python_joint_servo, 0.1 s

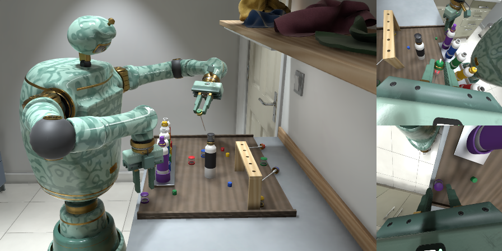R joints 109 56 -104 134 -119 98 -88, 361 -211 61, -1 0 -100, 71 71 0, 34. L joints 103 55 -86 103 -65 78 -80, 459 125 211, -13 -78 -61, -99 17 0, 24. Torso joints 303. Base. Camera 715 -1080 570, -23 92 -32, 97 24 0
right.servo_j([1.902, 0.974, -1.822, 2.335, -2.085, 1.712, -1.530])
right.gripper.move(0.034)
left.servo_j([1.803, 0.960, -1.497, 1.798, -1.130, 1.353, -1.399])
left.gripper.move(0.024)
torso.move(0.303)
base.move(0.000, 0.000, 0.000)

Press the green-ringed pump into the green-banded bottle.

right.servo_j([1.903, 0.974, -1.822, 2.336, -2.084, 1.713, -1.531])
left.servo_j([1.752, 0.891, -1.463, 1.748, -0.967, 1.494, -1.661])
left.gripper.move(0.000)
